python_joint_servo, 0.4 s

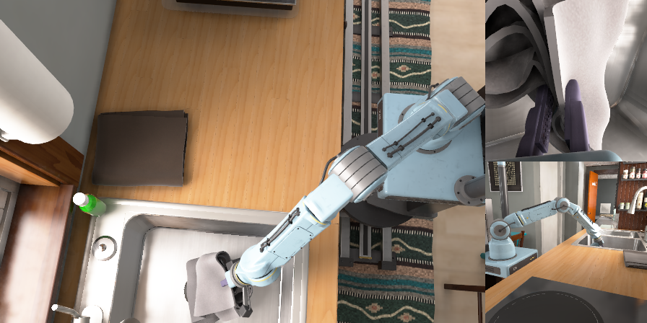R joints -41 64 6 67 -40 25 129, 618 499 851, 45 26 -85, 78 35 52, 13. Torso joints 540. Base. Camera 569 486 2057, 3 -27 -96, -100 -9 0
arm.servo_j([-0.708, 1.112, 0.109, 1.173, -0.695, 0.434, 2.252])
arm.gripper.move(0.013)
torso.move(0.540)
base.move(0.000, 0.000, 0.000)

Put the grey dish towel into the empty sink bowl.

arm.servo_j([-0.708, 1.122, 0.110, 1.176, -0.692, 0.436, 2.249])
arm.gripper.move(0.000)
